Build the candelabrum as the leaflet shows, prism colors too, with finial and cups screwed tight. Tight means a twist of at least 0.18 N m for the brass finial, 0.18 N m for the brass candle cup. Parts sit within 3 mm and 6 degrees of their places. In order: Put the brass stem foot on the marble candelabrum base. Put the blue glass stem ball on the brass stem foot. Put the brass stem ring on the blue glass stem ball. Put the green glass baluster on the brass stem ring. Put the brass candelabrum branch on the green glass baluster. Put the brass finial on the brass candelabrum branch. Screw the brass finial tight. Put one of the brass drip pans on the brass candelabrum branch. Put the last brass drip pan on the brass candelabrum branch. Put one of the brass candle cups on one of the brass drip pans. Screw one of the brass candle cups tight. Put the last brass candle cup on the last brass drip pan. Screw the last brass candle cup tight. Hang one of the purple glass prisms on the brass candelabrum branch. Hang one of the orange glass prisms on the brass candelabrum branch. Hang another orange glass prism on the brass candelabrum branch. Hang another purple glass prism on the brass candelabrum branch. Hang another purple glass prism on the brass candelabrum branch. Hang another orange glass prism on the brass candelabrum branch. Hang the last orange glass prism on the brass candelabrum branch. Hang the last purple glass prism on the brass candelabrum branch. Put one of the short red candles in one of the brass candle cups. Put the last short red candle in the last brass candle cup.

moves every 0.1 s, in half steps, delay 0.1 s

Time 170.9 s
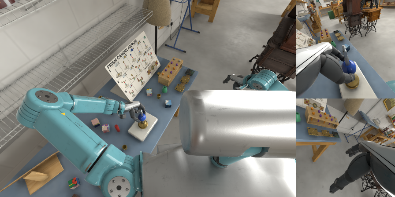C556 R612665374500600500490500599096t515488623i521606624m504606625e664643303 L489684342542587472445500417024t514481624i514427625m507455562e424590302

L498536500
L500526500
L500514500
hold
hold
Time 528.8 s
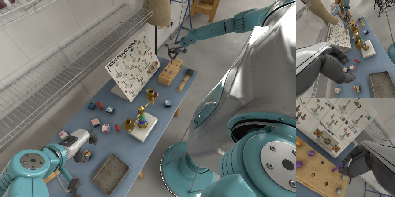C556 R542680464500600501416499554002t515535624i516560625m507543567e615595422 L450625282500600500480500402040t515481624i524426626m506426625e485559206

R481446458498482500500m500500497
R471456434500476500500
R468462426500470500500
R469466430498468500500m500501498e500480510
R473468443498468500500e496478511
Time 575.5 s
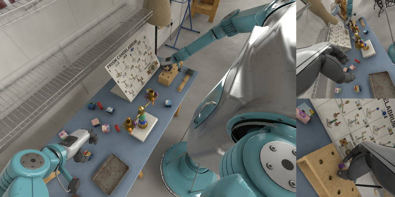C556 R530694444508597525405500530014t515527625i515568625m506543574e602597421 L450625282500600500480500402040t515481624i524426626m506426625e485559206

Rt500505500i500496500
Rt500504500i500496500
Rt500505500i500496500
Rt500505500i500495500
Rt500505500i500495500
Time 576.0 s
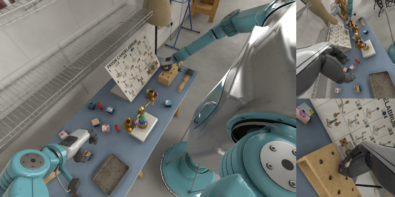C556 R530694444508597525405500530004t515534625i515562625m506543574e602597421 L450625282500600500480500402040t515481624i524426626m506426625e485559206

Rt500501500i500499500
Rt501505498i501495498
Rt501510496i501491497m500500497
Rt501513495i502489496
Rt501512496m500500497
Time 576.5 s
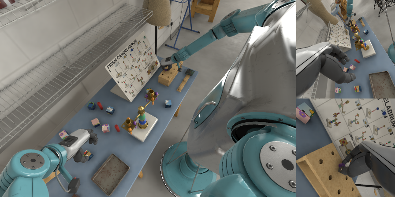C556 R530694444508597525405500530002t515536624i515561625m506544573e602597421 L450625282500600500480500402040t515481624i524426626m506426625e485559206

Ri502489496m500500497
R500486500m500500497
R500464500m500500497e509472518
R500442500e516458525
R498428500m500500497e522452526
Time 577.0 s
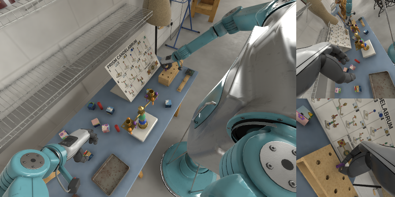C556 R530689444508597525405500530001t515536624i516560625m506544568e603595423 L450625282500600500480500402040t515481624i524426626m506426625e485559206

R496422497e525452522
R495422491500496500500e523454520
R488422476500490500500m500500497
R479422456500482500500
R471420442500476500500
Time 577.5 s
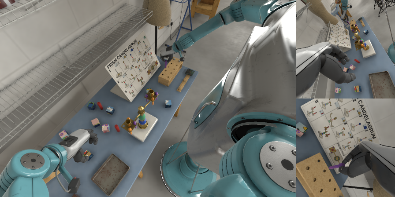C556 R528669441506597525403500526001t515536624i516560625m506544565e609583429 L450625282500600500480500402040t515481624i524426626m506426625e485559206

R470420436500472500500m500501499
R470420436498472498500
R470422436498474498500
R470422436500474500500
R470420436500474500500e483470507
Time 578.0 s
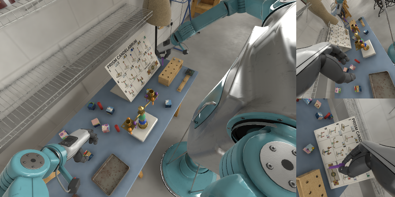C556 R520648424501596526400500502002t515536624i516560625m507545563e609574431 L450625282500600500480500402040t515481624i524426626m506426625e485559206

R470420438498474500500e478466508
R468420438498474500500
R470422438500474500500
R470424438500474500500
R474434447500478500500
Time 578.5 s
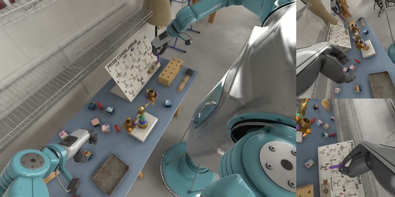C556 R512627407494596526403500478002t515536624i516560625m507545563e603567433 L450625282500600500480500402040t515481624i524426626m506426625e485559206

R480450460498482500500
R488468476498490500500
R495486491500496500500
hold
hold
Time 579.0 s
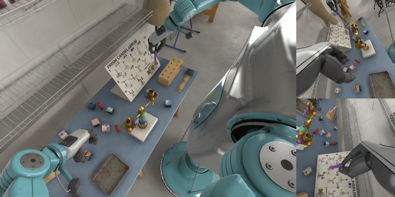C556 R509617400492596525406500467002t515536624i516560625m507545563e598563433 L450625282500600500480500402040t515481624i524426626m506426625e485559206

hold
R500502500
R498506500 L500506500e502510498
R498516500e500526500 L500514500e502524498
R500526500e502546500 L500526500e502538498
R500536500e502558500 L500536500e500550498
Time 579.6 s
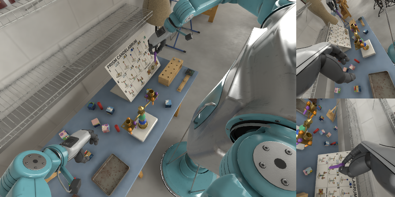C556 R509620400492597525406500467002t515536624i516560625m507545563e598565433 L450627282500600500480500402040t515481624i524426626m506426625e486561206

R500544500e500564500 L500546500e500556498
R500554500e500568500 L500554500e500560500
R500558500e500568500 L498558500e498558500
R500552500e500562500 L500550500e498554500
R500544500e498556502 L500544500e500550500
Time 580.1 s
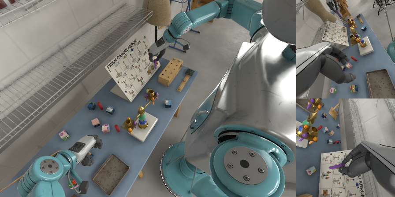C556 R509633400492597525405500467002t515536624i516560625m507545563e598582433 L450640282500600500480500402040t515481624i524426626m506426625e486575205

R500542500e498554502 L500544500e498548500
R500544500e498554502 L500544500e498550500
R500546500e498554502 L500544500e498548500
R500546500498500498500e498554502 L500546500e498548500
R500542500e498552502 L500544500e498544500
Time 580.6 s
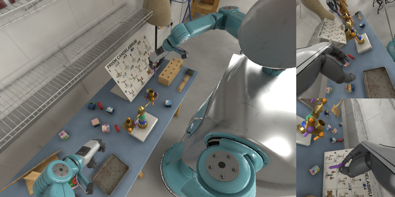C556 R509645400492597525405500467002t515536624i516560625m507545563e598597434 L450652282500600500480500402040t515481624i524426626m506426625e485588205

R500540500500500500500e498548502 L500540500e498542500
R500536500e497546504 L500536500e498540500
R500540500e497550504 L500540500e498542500
R500542500e497552504 L500540500e498544500
R500544500e497554504 L500544500e498544500
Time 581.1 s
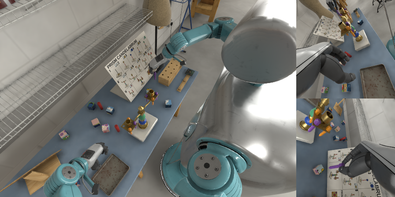C556 R509655400492597525405501467002t515536624i516560625m507545563e597610434 L450663282500600500480500402040t515481624i524426626m506426625e485600205

R500544500e497554504 L500544500e496544499
R500544500e497556504 L500544500e496544499
R500544500e497556504 L500544500e498544500
R500542500e497556504 L500544500e498544500
R500536500e495554503 L500538500e498540498
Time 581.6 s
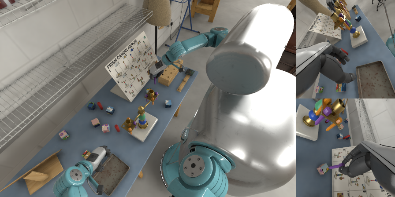C556 R509667400492597525405501467002t515536624i516560625m507545563e596624435 L450674282500600500480500402040t515481624i524426626m506426625e484611204

R500528500e495550505 L500528498e498534498
R500516498e496536501 L500516498e500524498
Re498518500
L502500500
hold
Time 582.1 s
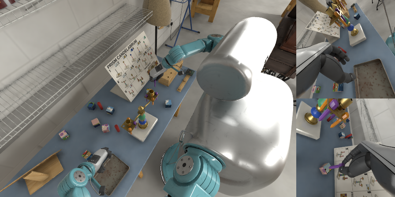C556 R509672400492597525405500467002t515536624i516560625m507545563e595635436 L450679282500600500480500402040t515481624i524426626m506426625e484618203

hold
hold
R496498499500498500500
R479486492500492500500
R458472485500484500500
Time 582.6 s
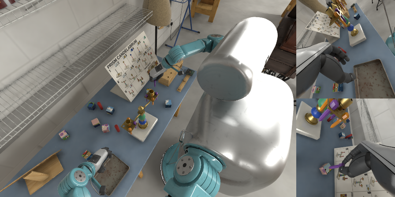C556 R508671400492597524406501466002t515536624i516560625m507545563e595635436 L450679282500600500480500402040t515481624i524426626m506426625e484619203

R438458473500476500500
R423448463500468500500
R420442456500464500500
R423438450500464502500
R428438445500466502500
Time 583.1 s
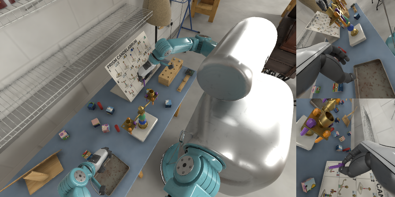C556 R490659391486597522418501443002t515536624i516560625m507545563e576633433 L450679282500600500480500402040t515481624i524426626m506426625e484619204

R433436440500468500500
R440436435500468500500
R447436428500468502500
R454436423500468502500
R461438418500468502500
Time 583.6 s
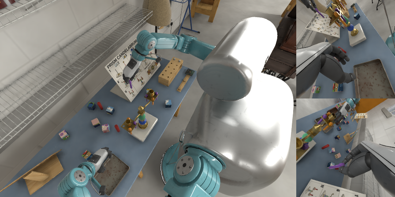C556 R474642373480597516438501421002t515536624i516560625m507545563e552625424 L450679282500600500480500402040t515481624i524426626m506426625e484619204

R468444413500466500500
R475452409500464500500
R482460404500464502500
R489468399500466502500
R500480394500468500500
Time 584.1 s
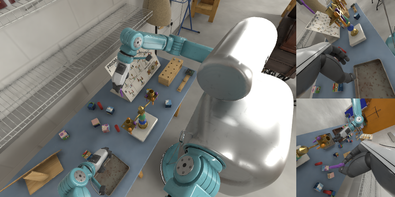C556 R467629349476597509466500406002t515536624i516560625m507545563e535616409 L450679282500600500480500402040t515481624i524426626m506426625e484619204

R508492392500468500500e464480439
R514502395500468502500e472468451
R514508405500470502500e480460460
R511522435500480500500e492474478
R506532465e497490493
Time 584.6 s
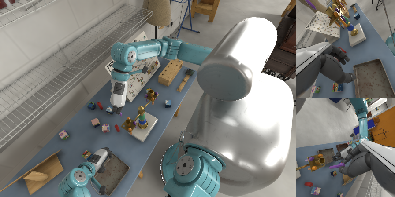C556 R470628322474596503493501400002t515536624i516560625m507545563e526608394 L450679282500600500480500402040t515481624i524426626m506426625e484619204

R502526488498498500500e500500502
hold
hold
hold
hold
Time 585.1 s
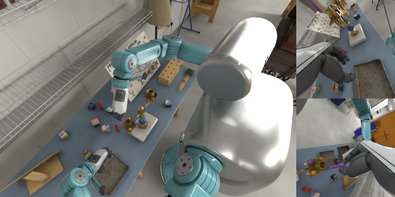C556 R470632319474597502495501400002t515536624i516560625m507545563e526607393 L450679282500600500480500402040t515481624i524426626m506426625e484619203

R500522502498500500500e505504509
R500542502496500499500e508508515
R498548502494500499500e508518515
R500546502
R500544502
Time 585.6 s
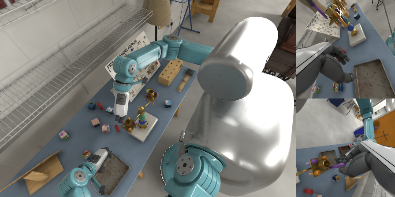C556 R470640319474597499495498400002t515536624i516560625m507545563e527609395 L450679282500600500480500402040t515481624i524426626m506426625e484619204

R500542500
R500546500
R500550500
R500548502
R500540500
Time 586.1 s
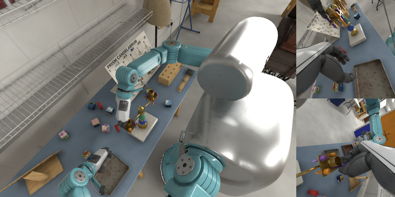C556 R470652320474597499495498400002t515536624i516561625m507545563e527616396 L450679282500600500480500402040t515481624i524426626m506426625e484619204

R500524500
hold
hold
hold
Lt499503501i499495501m500504498
Lt499513502i497485502m499517487
